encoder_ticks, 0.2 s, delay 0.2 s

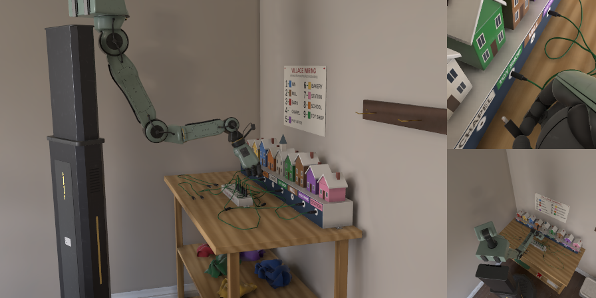R joints 28 18 80 -13 -75 100, 620 -312 107, 56 17 -81, -36 -83 -42, 0, tips 24 47 128, 24 70 130, 8 55 75, -14 52 67. Torso joints 794. Base. Camera -1096 -1793 613, 70 69 -17, 70 -71 -2
2370,2248,2955,1903,1195,3181,0,24,47,128,24,70,130,8,55,75,-14,52,67,794,0,0,2048

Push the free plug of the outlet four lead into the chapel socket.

2375,2338,2720,1915,1291,3307,0,26,65,117,27,53,120,8,55,75,-14,52,67,794,0,0,2048
